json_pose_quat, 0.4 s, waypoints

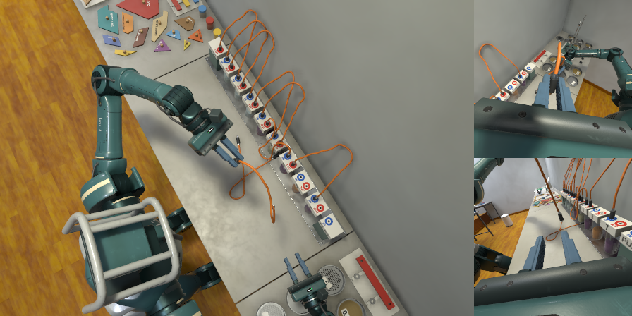R 448 -228 204, 7 99 -12, 100 -7 0, 30. L 390 77 533, 33 -82 -46, -93 -38 0, 12. Base. Camera 235 -139 1429, 17 23 -96, 88 -48 4
{"right": {"position": [0.448, -0.228, 0.204], "rotation": [0.452, -0.548, -0.509, -0.486], "gripper": 0.030}, "left": {"position": [0.390, 0.077, 0.533], "rotation": [0.291, 0.710, -0.477, 0.429], "gripper": 0.012}, "base": [0.000, 0.000, 0.000]}

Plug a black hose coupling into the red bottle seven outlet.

{"left": {"position": [0.390, 0.077, 0.532], "rotation": [0.291, 0.709, -0.477, 0.430], "gripper": 0.000}}
